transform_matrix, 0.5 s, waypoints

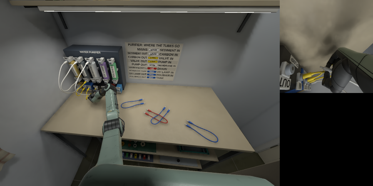R 531 -701 71, 87 -50 -8, 25 56 -79, 0, tips 20 42 127, 25 65 128, 8 52 79, -13 50 71. Base. Head -86 43. Camera 36 -83 690, 5 -73 -68, -100 -7 0
matrix: -0.432 0.255 0.865 0.531 -0.660 0.564 -0.496 -0.701 -0.615 -0.785 -0.076 0.071; gripper: 0.000; thumb: 0.020 0.042 0.127; index: 0.025 0.065 0.128; middle: 0.008 0.052 0.079; ring: -0.013 0.050 0.071
base: 0.000 0.000 0.000
head: -1.500 0.749

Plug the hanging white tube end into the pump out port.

thumb: 0.024 0.062 0.119; index: 0.028 0.048 0.120; middle: 0.008 0.054 0.074; ring: -0.014 0.052 0.066
